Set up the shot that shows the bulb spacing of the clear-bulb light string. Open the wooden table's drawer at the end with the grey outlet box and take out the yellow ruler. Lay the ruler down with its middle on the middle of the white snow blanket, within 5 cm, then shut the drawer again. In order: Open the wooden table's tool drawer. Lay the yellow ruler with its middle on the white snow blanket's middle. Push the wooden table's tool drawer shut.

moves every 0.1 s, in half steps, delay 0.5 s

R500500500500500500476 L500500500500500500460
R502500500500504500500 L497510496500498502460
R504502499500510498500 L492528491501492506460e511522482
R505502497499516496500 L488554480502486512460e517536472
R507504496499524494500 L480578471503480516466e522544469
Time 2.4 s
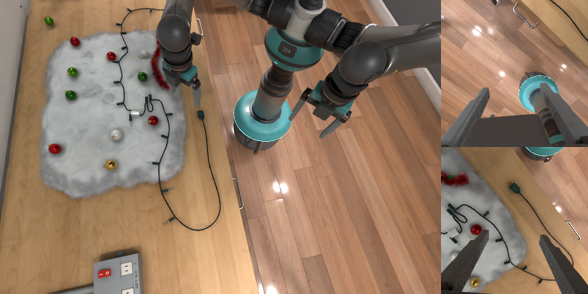C568 R479648352501600500584499446080e487602417 L564633321500600500416500554080e622588352

R511504496498532492500 L477594466504476520500e523556463
R511504496498534492500 L475600464504474522500e524560465
R511506494498534492500 L474602462504474522500e521556471
R511504496498534492500 L472602463502474522500e516550476
R511504496498534490500 L472602463502474522500e514554477
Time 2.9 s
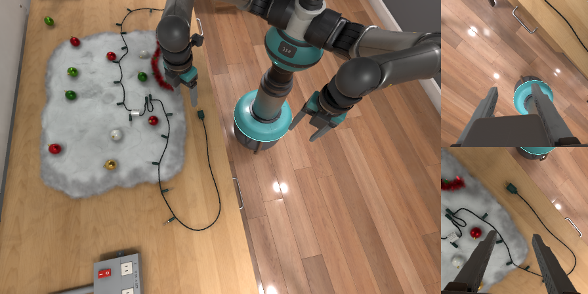C568 R480648351503600499577497436056e487603417 L562644318492600501411492545044e625594347

R511504494498534490500 L474602462502474522500e513564475
R511506494498536492500 L472602461504474522500
R511506496498536492500 L470600463505474524500
R511504496498534492500 L465598466503472524500
R511504494498534492500 L457596470502472522500
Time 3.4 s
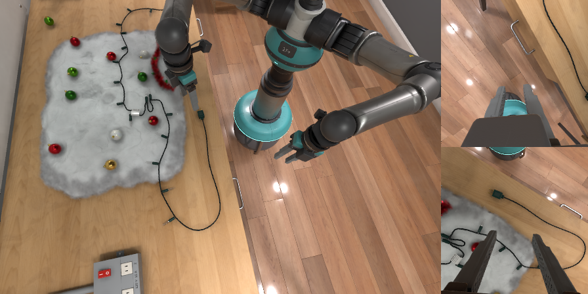C568 R483650350510599495552491415056e486603418 L554672308473596501406473522028e630610339

R511504494498534492500 L448592476502474522500e469550486
R509504496498532492500 L443586481502476522500e459544488
R507502496499524494500 L450568485502480518500e462538491
R505502497499516496500 L463548489502486512500
R504502497499510496500 L478526494501492506500
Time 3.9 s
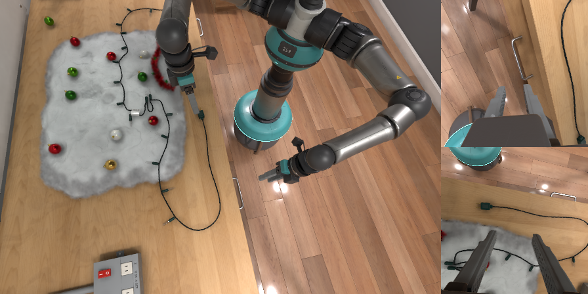C568 R486651348515598490521487403056e484603420 L546699298454589495411454498028e629626334

hold
hold
L500500500
L493512497
L487526496
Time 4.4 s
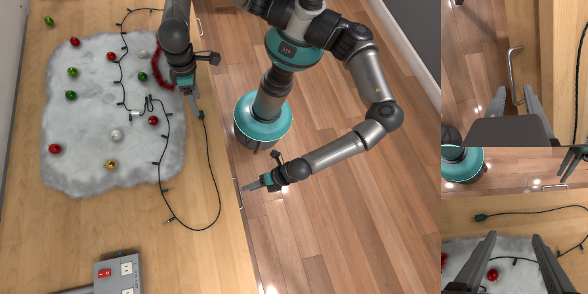C568 R488652347517597486501485401056e483603422 L535715295444582489419443483028e621635332

L479538498
L477544496498498502500
L479540496
L485530497
hold
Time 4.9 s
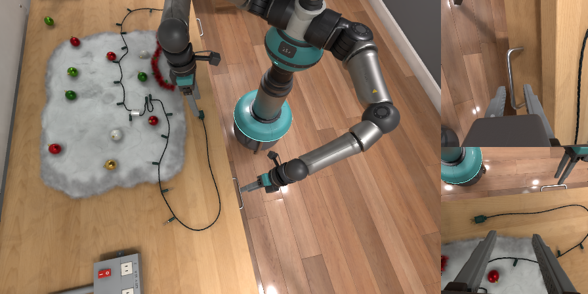C568 R488652347518597485500485401056e483603422 L533718294444582488420443483028e618638332

L498506500
hold
L500500500
L500498500500500500472
hold
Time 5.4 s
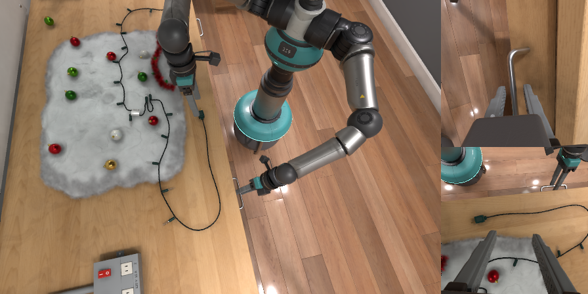C568 R488652347518597485500485401056e483603422 L529727294444582487420442483028e613644332

hold
hold
hold
hold
R502500500500502500500 L502500500
R511502496500506500500 L513500502
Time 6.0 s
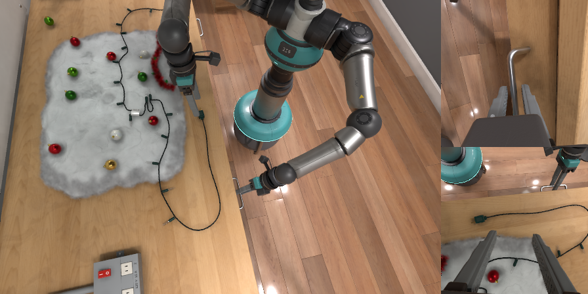C568 R488652347518597485500485401056e483603422 L529727294444582487420442483013e612644332

R525506491500512498500 L527500505
R544512483499522494500 L551500510
R557516477498530492500e511488494 L572500512
R564518473498536492500 L585500516
R568516472498538492500 L595500518
R570518472498536492500 L602500519
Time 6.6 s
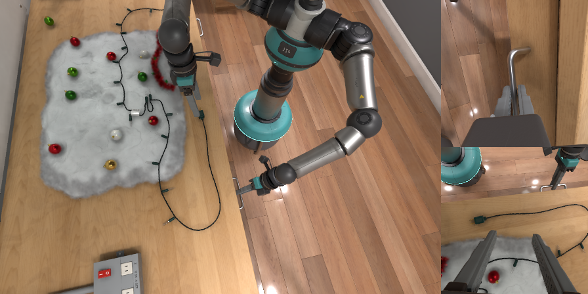C568 R489652346518597485497485401056e484603422 L529727294443581487421442482010e614644332

R568518472496536493500 L604500518
R568520472496538491500 L602502519e592506533
R568520470498538490500 L602500519e594510541
R566520471498536490500 L603500516
R564522473498536492500e536480475 L603500516
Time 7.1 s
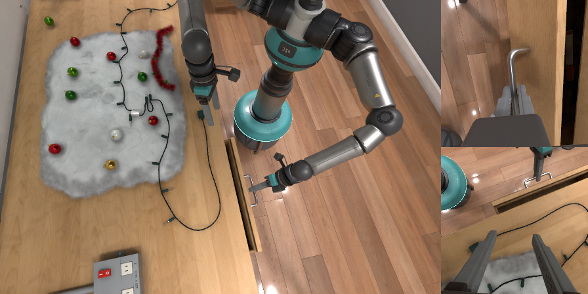C568 R503656340519596479470486406056e486600419 L545727297443581487421441482010e628641333

R560528476498538492500e539480472 L601500517
R560532474498538490500e541484471 L597500515
R556538475498538490500 L588502511
R555540477498536492500 L573502510
R553544477498536492500 L556502505
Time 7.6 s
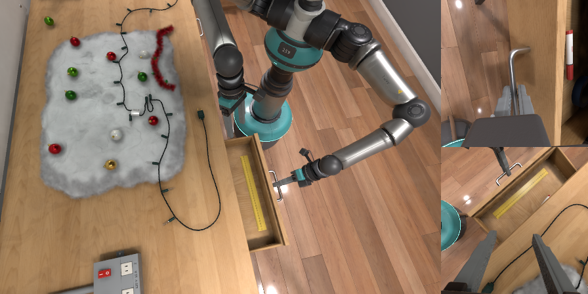C568 R521662332518594471439488422056e493598414 L569727303443581488421441483010e651642342

R551548478496536493500 L543502502
R547548479496536493500 L528502498
R543544481498534492500
R532534486499526494500e538510478
R520522490499516496500e520512486
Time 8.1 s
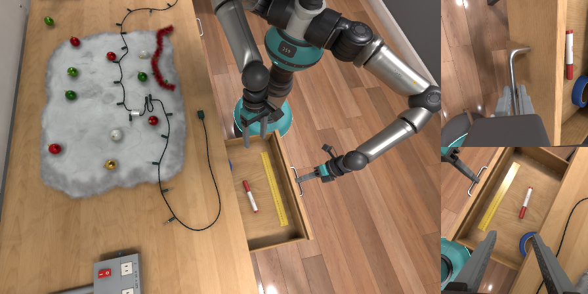C568 R537671325514592465415493447056e505594405 L590727308442581488421441482010e666642353

R511510496499508496500e509506492
Re502500498
hold
hold
R514514499502500502488e504514489
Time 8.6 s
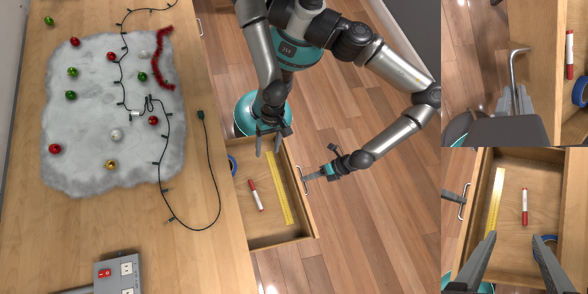C568 R548683320509591460403498475056e520595397 L594727309443581488421441482010e669642356

R529532500507500503500e508528478
R545554501511500504500e513550465
R555568501515500503500e516570456
R555586501517500503500e517590452
R547594501519500504500e518604456
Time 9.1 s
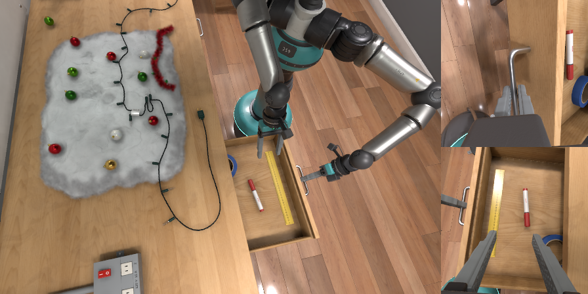C568 R550684319509591459402500479056e521596396 L594727309443581488421441482010e669642356

R535594503517500505500e515610464
R523590504515500503500e511608475
R511570502513500502500e509588486
R502548502509500502500e509556494
R500524502e504528497
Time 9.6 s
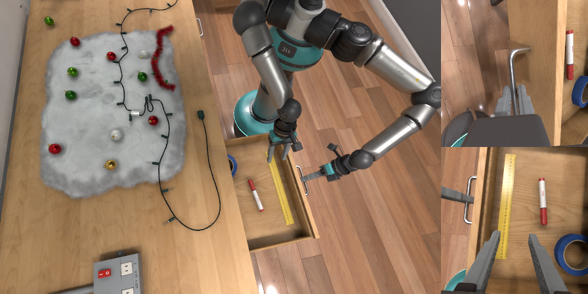C568 R561700320506595469402500479044e524611387 L594727309443581488421442482010e669642356

hold
hold
hold
R500512498e496514499
R500526498e498532500
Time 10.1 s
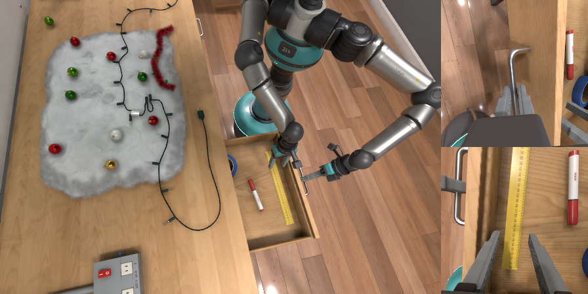C568 R565720320503598483402500479044e528636381 L595727309443581488421442482010e669642356

R500534500500500498500e496534501
R502534500e498532502
R500532500e500532502
R502528500e504528501
R502524500
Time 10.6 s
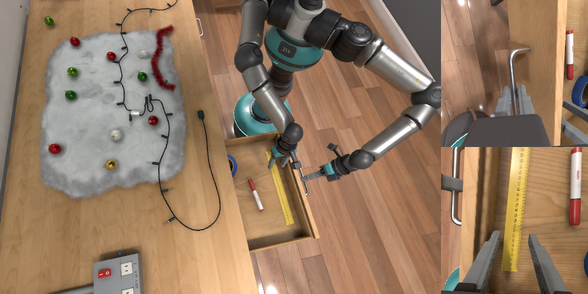C568 R565722320503598483402499479044e527638381 L595727309443581488421442482010e669642356

R502520500
R502518500
hold
hold
R502510500500500500480
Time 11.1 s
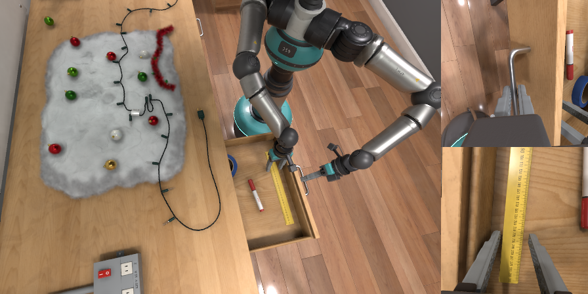C568 R565732320504598483402500479044e528647381 L595727309443581488421442482010e669642356

R502502500
hold
hold
hold
R500484500
R498464502
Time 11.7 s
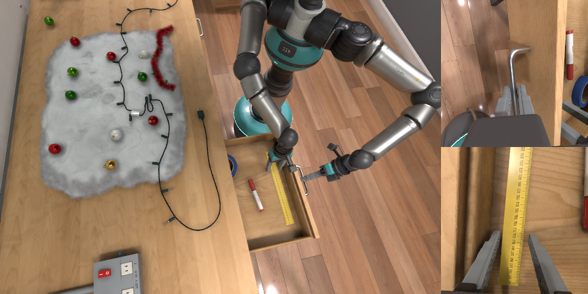C568 R565732320503598483402500479042e528647381 L595727309443581488421442482010e669642356

R499438504
R500420508
R495406507502500500500
R493402507
R491400506
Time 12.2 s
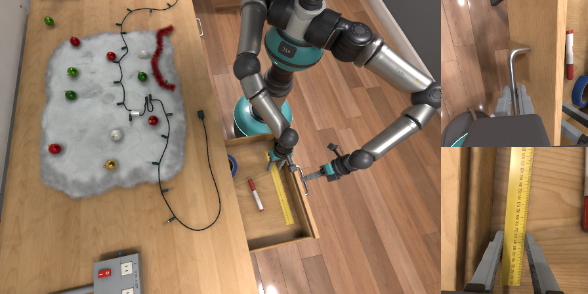C568 R565729321503598483402500479033e526645381 L595727309443581488421442482010e669642356

R486400503
R484408499
R481418498
R483438497
R487460496
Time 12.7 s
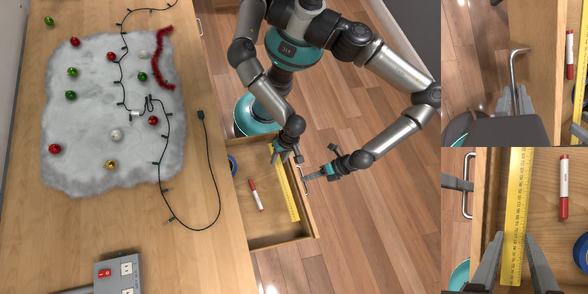C568 R564709322504598483402500479033e521632382 L595727309443581488421441482010e669642356

R495480497
hold
hold
hold
hold
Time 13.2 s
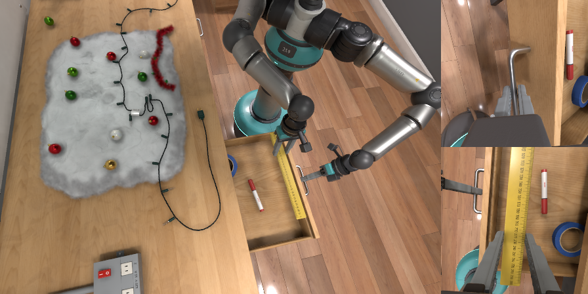C568 R560685323504598483402500479033e517620386 L595727309443581488421441482010e669642356

hold
R502502500
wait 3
R485492507498500502500
R466482515
R442468524499500504500
R425458531499498506500
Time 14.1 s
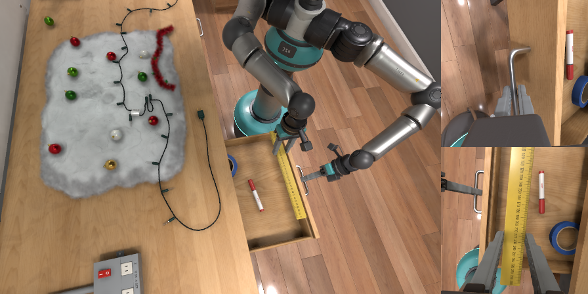C568 R559683322504598483402500479033e517619386 L595727309443581488421441482010e669642356

R414454537499498506500
R408454541499498506500
R404460541500498508500
R402466542500500508500
R400472542500500508500e445480564
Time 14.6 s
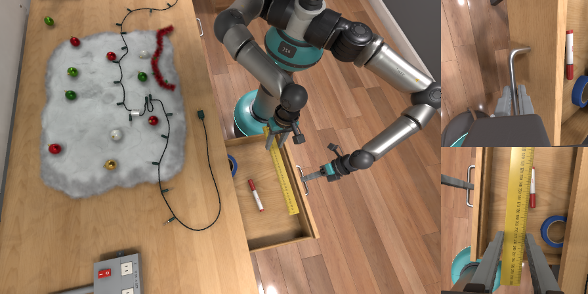C568 R550678326502598482402498479033e511616389 L595727309443581488421441482010e669642356

R398478543500498508500
R399484545500498508500
R399490545500498508500
R399496545497500507500
R396500543497500507500
